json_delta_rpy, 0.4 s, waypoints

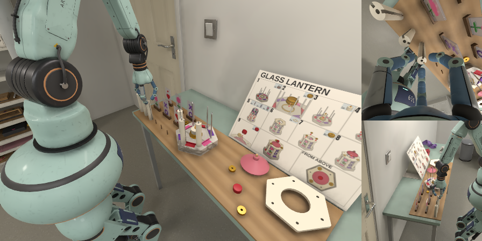R 296 180 131, 0 0 -100, 40 -92 0, 35, tips 0 -26 146, 22 12 146, -22 13 147. Base. Camera 28 -536 513, 44 69 -58, 81 -58 -7

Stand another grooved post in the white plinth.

{"arm": {"position": {"x": 0.4, "y": 0.1, "z": -24.3}, "rotation": {"roll": 0.0, "pitch": -0.1, "yaw": 0.0}, "grip": 0.17, "thumb": {"thumb_x": 0.0, "thumb_y": 4.9, "thumb_z": 0.0}, "index": {"index_x": -3.0, "index_y": -2.0, "index_z": 0.0}, "middle": {"middle_x": 4.0, "middle_y": -2.0, "middle_z": 0.0}}}
